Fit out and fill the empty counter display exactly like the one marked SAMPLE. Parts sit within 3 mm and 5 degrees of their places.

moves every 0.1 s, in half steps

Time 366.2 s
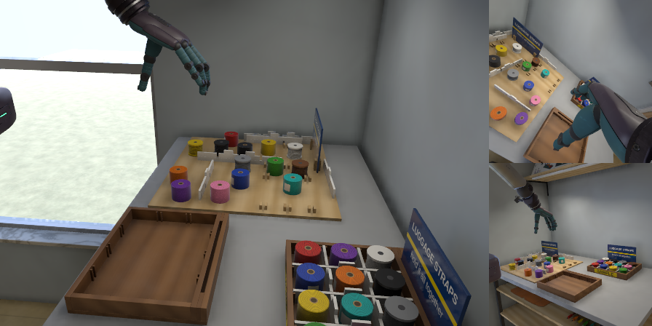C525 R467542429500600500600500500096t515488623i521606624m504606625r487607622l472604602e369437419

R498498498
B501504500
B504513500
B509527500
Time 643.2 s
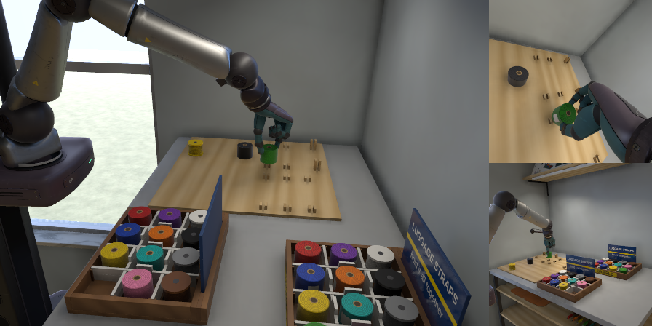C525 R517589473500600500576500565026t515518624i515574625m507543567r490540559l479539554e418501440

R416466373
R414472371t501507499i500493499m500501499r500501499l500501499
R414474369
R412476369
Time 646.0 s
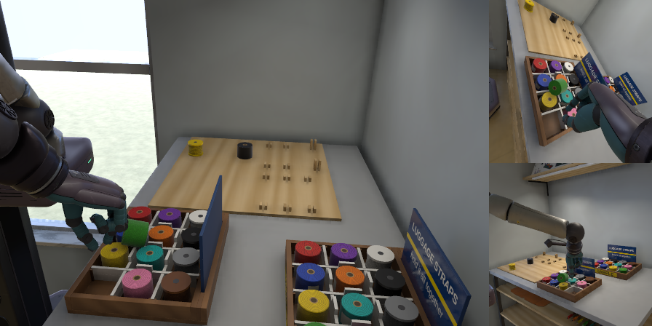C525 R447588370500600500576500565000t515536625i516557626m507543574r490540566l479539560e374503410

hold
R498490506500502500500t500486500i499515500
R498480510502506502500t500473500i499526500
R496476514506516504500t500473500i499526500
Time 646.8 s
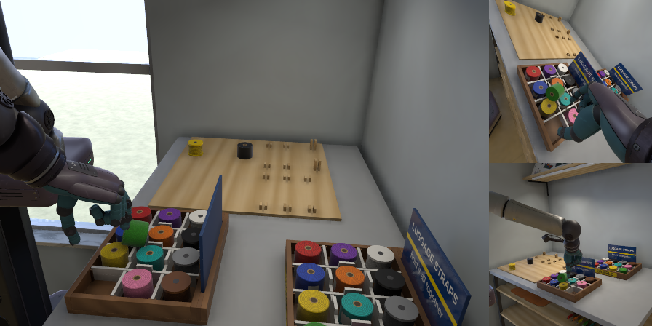C525 R447585372496600508587500549039t515509625i515584625m507543575r490540566l479539560e374500414

R496500510520548510500
R496500510520548508500
R496500510522548508500
R494500510522548506500
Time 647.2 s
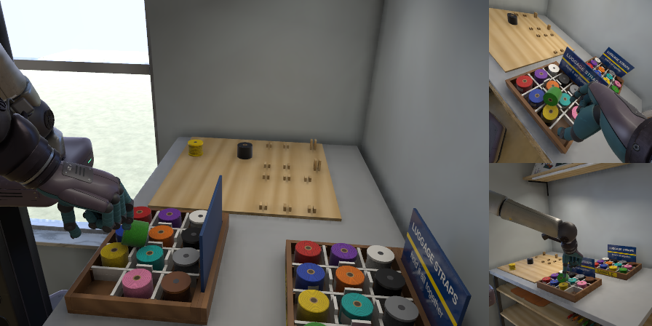C525 R446585374495598520597500526040t515509625i515584625m507543575r490540566l479539560e374498416

R494502510522546504500
R494502510522548502500
R494502510522548502500
R494502510522548500500
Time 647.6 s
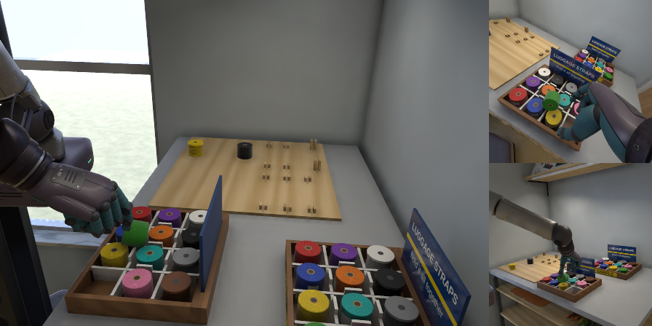C525 R446586376500595533600500500040t515509625i515584625m507543575r490540566l479539560e373497419

R492502510522548498500
R492502510522546496500
R492504512522546496500
R492504512520546494500
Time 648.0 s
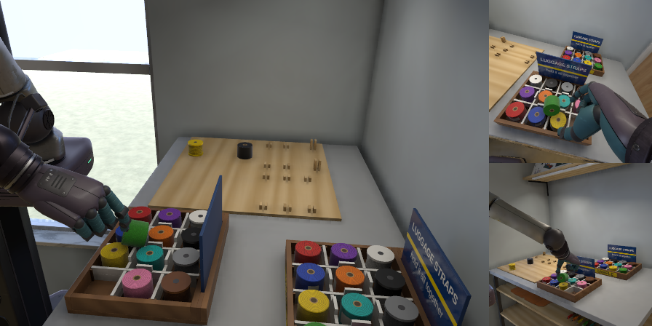C525 R445586378511590542597500475040t515509625i515584625m507543575r490540566l479539560e371495423

R492504512520548494500
R490504512520548492500
R490504512520548492500
R490504512520548490500
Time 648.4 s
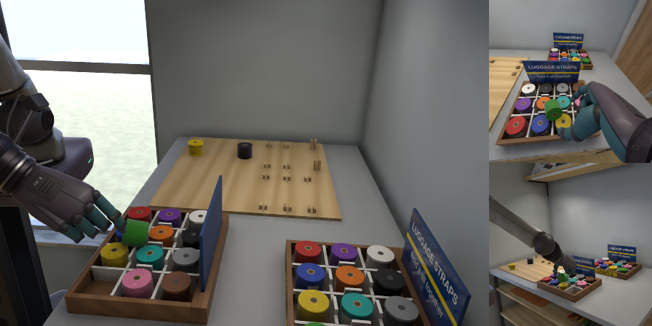C525 R445587380526584547587500451040t515509625i515584625m507543575r490540566l479539560e369492427

R490504512518548488500e499484536
R490504514518548486500e501484538
R490506514516548486500e509484540
R492506514516548484500e507486538
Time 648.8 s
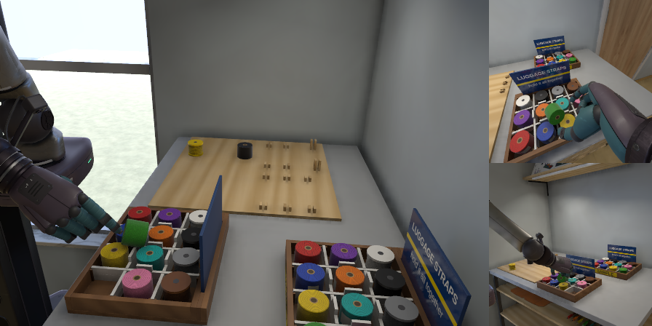C525 R444587382544577546572500431040t515509625i515584625m507543575r490540566l479539560e369490433

R490506514514548484500
R492506516514546482500
R490506516512548482500e506488534
R492506516512548482500e510490532
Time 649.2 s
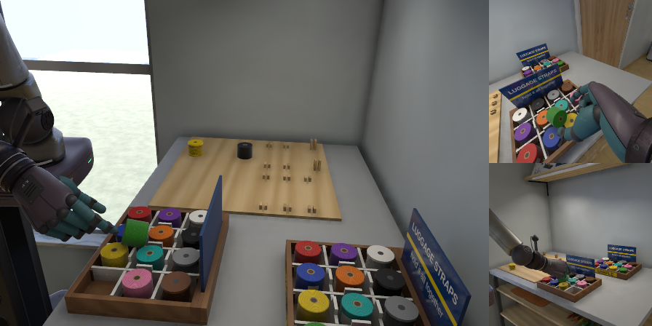C525 R444588384562569538552500415040t515509625i515584625m507543575r490540566l479539560e369488438

R492508518510548480500
R492512518510544482500
R492518516506536484500
R492518512504526490500
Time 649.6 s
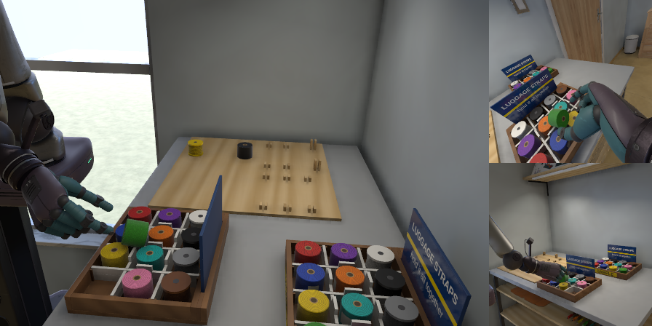C525 R444589386576561524531500405040t515509625i515584625m507543575r490540566l479539560e371487441

hold
hold
hold
hold
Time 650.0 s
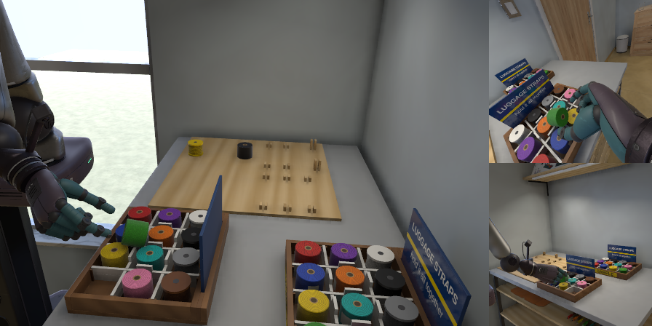C525 R443590387579559520524500403040t515509625i515584625m507543575r490540566l479539560e371487441

hold
hold
hold
hold
R502500502
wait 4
R508508502500502500500
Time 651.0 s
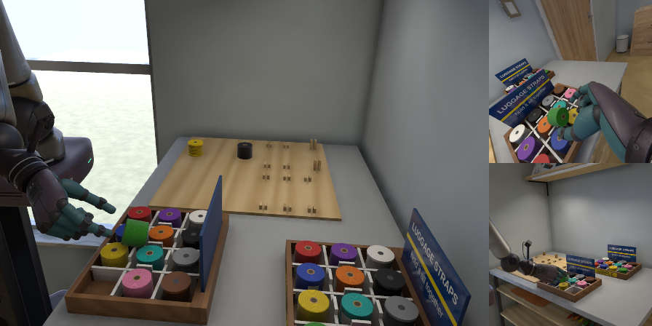C525 R443591387579559520524500403040t515509625i515584625m507543575r490540566l479539560e372487441

R516514504
R522522508500504502500
R526524508
R524526508500504502500
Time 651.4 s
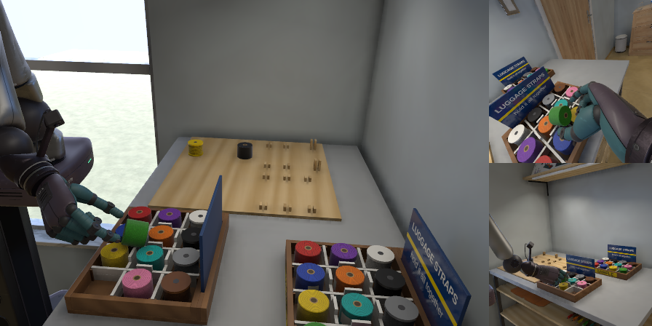C525 R447594388578559518523500403040t515509625i515584625m507543575r490540566l479539560e373488438

R522524508500504502500
R518520506
R514516506500502502500
hold
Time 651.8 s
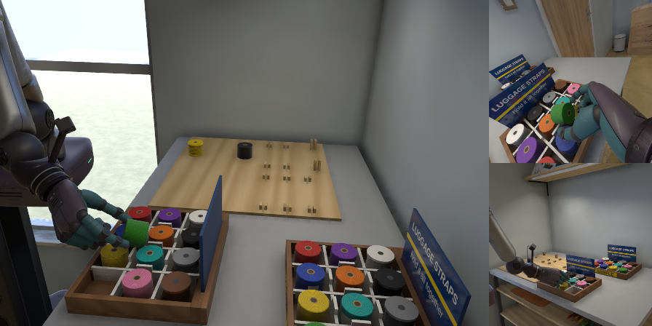C525 R450597388578560517521500402040t515509625i515584625m507543575r490540566l479539560e375489434

R504504502
hold
hold
Rt500504499i500494500
hold
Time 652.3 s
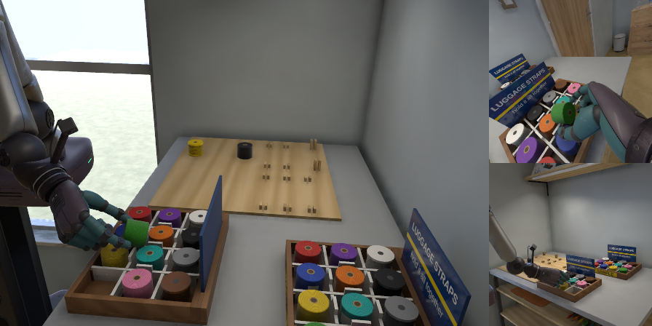C525 R450597389578560517521500402036t515511624i515581625m507543575r490540566l479539560e376490433

Rt500504500i500495500
Rt500504500i500495500
Rt500504500i500495500
Rt500504500
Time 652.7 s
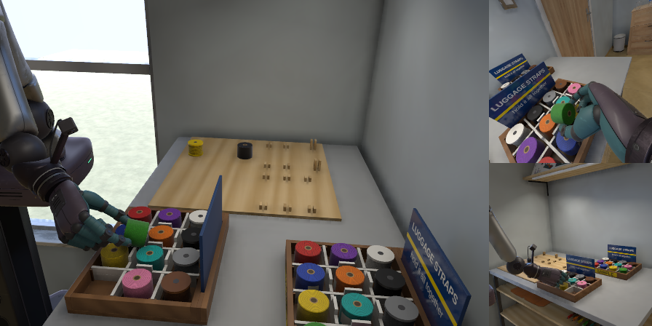C525 R450597389578560517521500402028t515516624i515575625m507543575r490540566l479539560e376490433

Rt500504500i500496500
Rt500501500i500499500
Rt500505499i500495499m500500499r500500499l500500499
Rt501509499i501491499m500500497r500500497l501500497
hold
Rt500510499i501489499m500500497r500500497l501501497
Rt500510499i501489498m500500497r500500497l501501497
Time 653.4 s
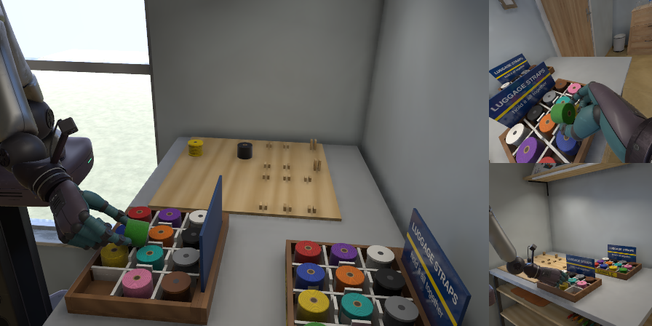C525 R450597389578560517521500402026t515517624i515573626m507543571r490540563l479539557e376490433

Rm500500497
Rm500500497r500500497l500500498
hold
Rt501511498m500500497r500501497l500500498
R500496500
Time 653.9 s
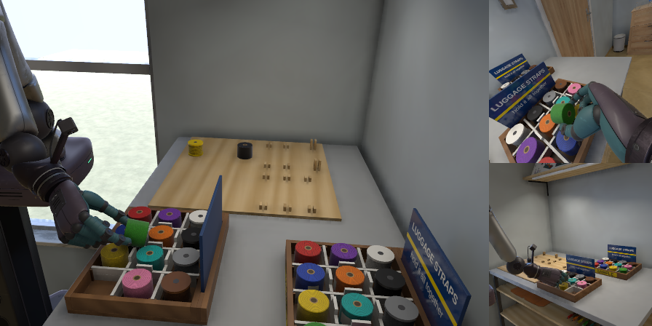C525 R450597389578560517521500402026t515517624i515573625m507543566r490541558l479540553e376490433

R500482500m500500497r500501498l500501498
R500466500498500502500
R500450492498498506500
R498444484496494514500m500501498r500501499l500501499
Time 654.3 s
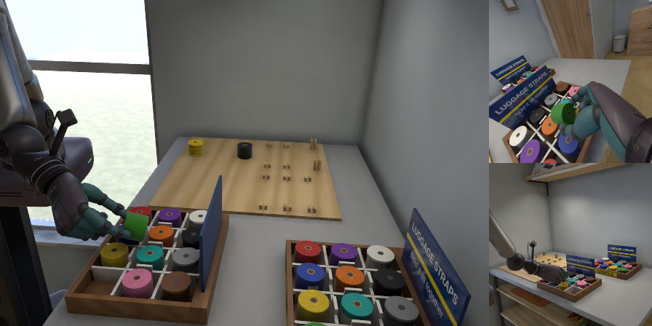C525 R450593388577561517522500402026t515517624i515573625m507543564r490541557l478541551e375488438

R498452478494488526500
R498466474493486536500
R498480474489484542500
R498486472487482544500
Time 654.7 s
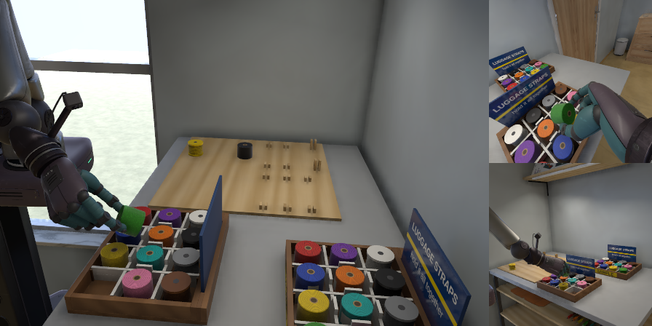C525 R449588385563575521529502404026t515517624i515573625m507544563r490542556l478542551e373486447

R500490472485482544500
R500492472483482544500
R502494474483482544500
R500496474481482544500
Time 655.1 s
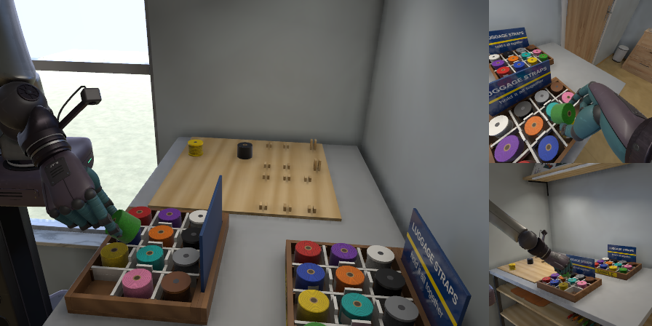C525 R449587381542589520538502408026t515517624i515573625m507544563r490542556l478542551e374485449

R500496474481482544500
R500498476479480544500
R500498476479480544500
R500500478477480544500
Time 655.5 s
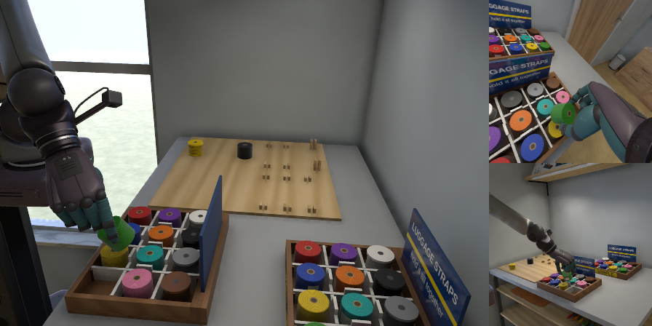C525 R448588377518598513548503412026t515517624i515573625m507544563r490542556l478542551e380485450

R498500476477480542500
R498502478475480542500
R498502478475480540500
R500504478473480540500
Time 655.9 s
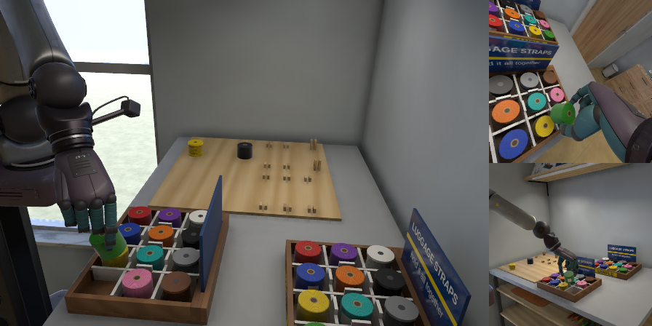C525 R447588373495600501556504417026t515517624i515573625m507544563r490542556l478542551e385486451

R500504478473480540500
R500508478473480538500
R498512480476482530500
R498518482482486522500
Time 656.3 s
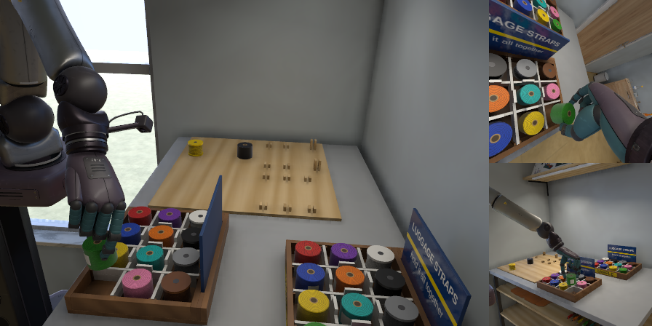C525 R446590369476596487563505423026t515517624i515573625m507544563r490542556l478542551e391487451

R498516488
hold
R498504498
hold
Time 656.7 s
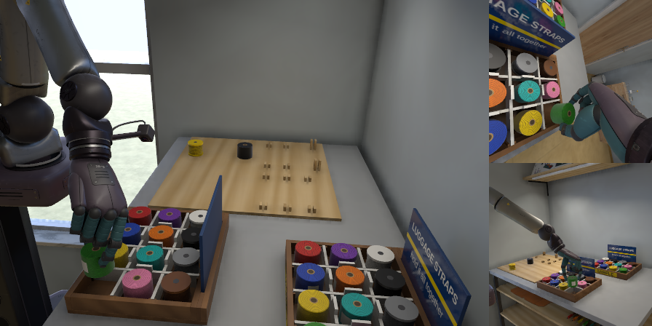C525 R446591368473595483565505424026t515517624i515573625m507544563r490542556l478542551e394488450

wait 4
R496498500
hold
hold
R498500500
hold
hold
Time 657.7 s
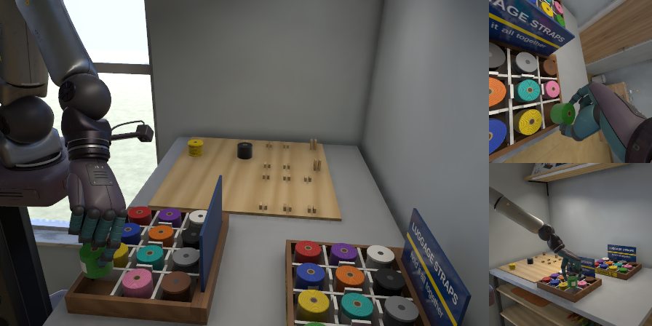C525 R446592368473595483565505424026t515517624i515573625m507544563r490542556l478542551e394488450

hold
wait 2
R498512498
R500526498
R500540498
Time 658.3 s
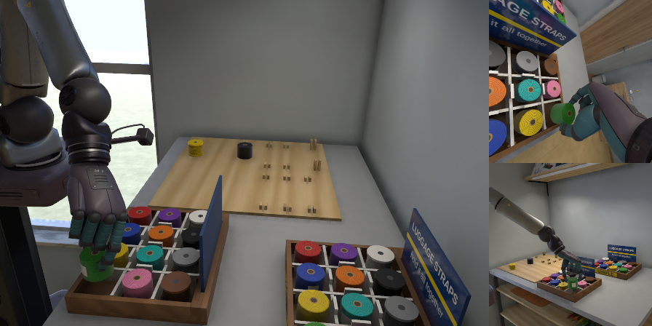C525 R446594367473595483565505424026t515517624i515573625m507544563r490542556l478542551e395488450

R500546498
R498546500
R498540500
R498532500
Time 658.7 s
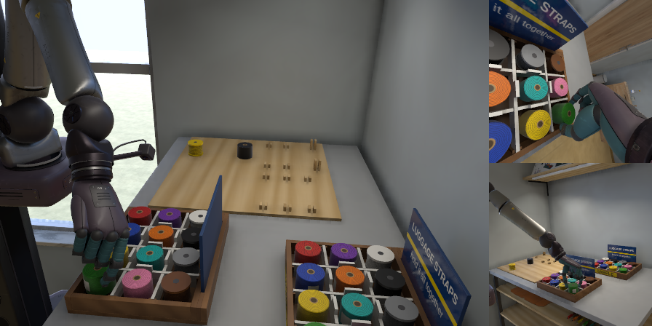C525 R446601367473595483565506424026t515517624i515573625m507544563r490542556l478542551e400490448

R498522500498500500500
R498514500
hold
hold
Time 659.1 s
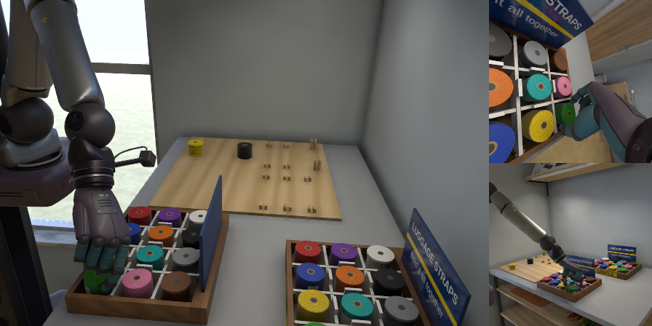C525 R446603367472595483565505424026t515517624i515573625m507544563r490542556l478542551e403491448

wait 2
Rt500505499i500495499
Rt500499500i500499500
Rt500498500i500502500
Rt500498500i500503500
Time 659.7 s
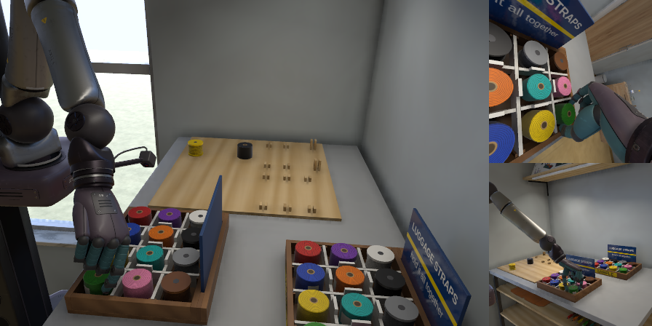C525 R446603367472595483565505424029t515515624i515575625m507544563r490542556l478542551e404491448

hold
hold
R498490500t500501500i500502500m500499505r500498503l500499501
R498476500m500499506r500498506l501498505
R492458502i500501500m500501507r500500505l500499504
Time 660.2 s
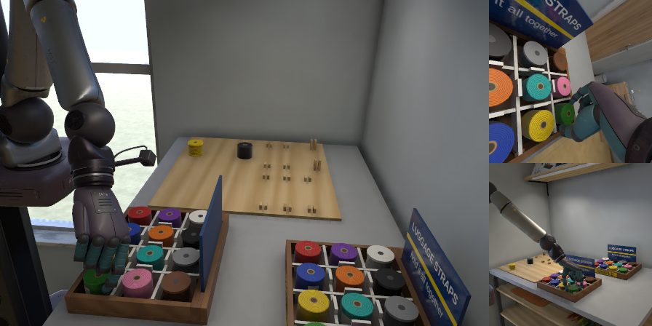C525 R446602367472594483565505424030t515515624i515578625m507543567r490540559l478540552e403491448

R480440502m500500506r500500503l501498504
R460426503m500500505r500500502l501499504
R438416503r500500502l501499504
R420412505r500500502
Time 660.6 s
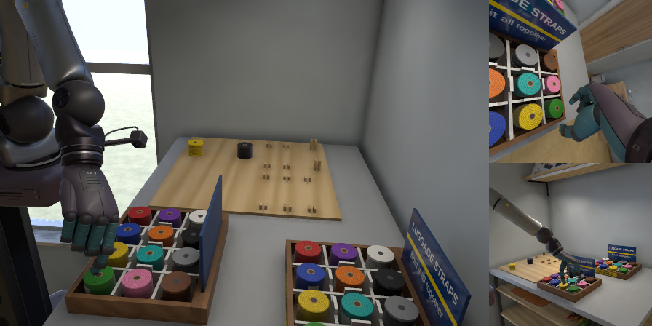C525 R442592367473595482565505424030t515516624i515578625m507544573r490541563l479539558e393487451

R408412507m499500501r500500502
R408418507r500500502
R412428507m500500501
R422440505
